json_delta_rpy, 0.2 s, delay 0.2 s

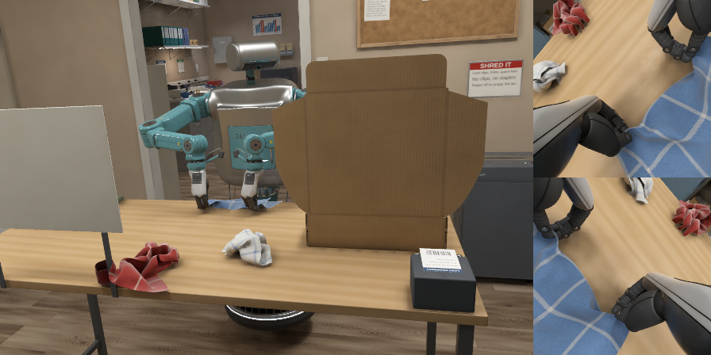R 495 -77 23, -49 -6 -87, 86 12 -50, 0, tips 15 50 120, 22 52 125, 6 53 124. L 493 109 23, -50 7 -86, -86 12 50, 0, tips 18 -45 122, 20 -58 125, 4 -55 124. Base. Camera 1922 568 536, -93 -27 -27, -26 96 -7

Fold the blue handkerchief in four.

{"right": {"position": {"x": 1.2, "y": 0.0, "z": 2.8}, "thumb": {"thumb_x": -3.2, "thumb_y": -32.0, "thumb_z": 15.0}, "index": {"index_x": 2.9, "index_y": 24.5, "index_z": 10.5}, "middle": {"middle_x": -0.3, "middle_y": 15.0, "middle_z": 5.0}}, "left": {"position": {"x": 1.9, "y": 0.2, "z": 2.3}, "thumb": {"thumb_x": -4.1, "thumb_y": 33.7, "thumb_z": 16.4}, "index": {"index_x": 0.9, "index_y": -25.0, "index_z": 11.0}, "middle": {"middle_x": -0.7, "middle_y": -16.0, "middle_z": 6.3}}}
